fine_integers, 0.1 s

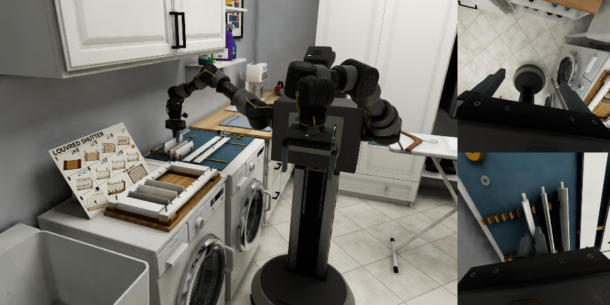R -89 -813 77, 0 0 -100, -2 100 0, 8. L 605 59 336, 0 0 -100, 0 -100 0, 110. Base. Camera 1396 181 692, -85 -38 -37, -41 91 0
-8900,-81294,7740,382,-31393,68,759,60488,5856,33581,-31403,-2,-1,11000,0,0,0

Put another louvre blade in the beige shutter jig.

-6421,-80010,11707,2161,-31322,64,0,60510,5939,33568,-31415,-2,2,11000,-1,10,1
